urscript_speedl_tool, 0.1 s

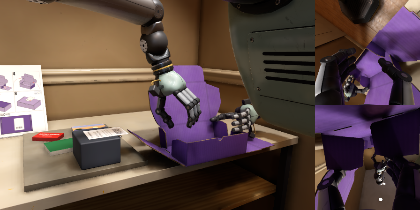R 247 232 856, -88 14 -45, 43 -13 -89, 96, tips 0 -57 145, 23 54 147, 0 57 147, -23 57 147. L 71 187 681, 35 94 -3, -79 31 53, 54, tips 0 36 145, 23 -36 146, 0 -36 146, -23 -35 146. Base. Camera 321, 0 20 98, 100 -2 0

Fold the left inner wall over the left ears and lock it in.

speedl(in_tool([0.000, 0.000, 0.000, 0.00, 0.00, 0.00]), a=5) # right
rq_move(59) # right
set_thumb([0.000, 0.000, 0.000]) # right
set_index([0.000, 0.000, 0.000]) # right
set_middle([0.000, 0.000, 0.000]) # right
set_ring([0.000, 0.000, 0.000]) # right
speedl(in_tool([0.113, 0.097, -0.065, 0.08, -0.48, -1.03]), a=5) # left
rq_move(148) # left
set_thumb([0.000, 0.000, 0.000]) # left
set_index([0.000, 0.000, 0.000]) # left
set_middle([0.000, 0.000, 0.000]) # left
set_ring([0.000, 0.000, 0.000]) # left
set_base([0.000, 0.000, 0.00])
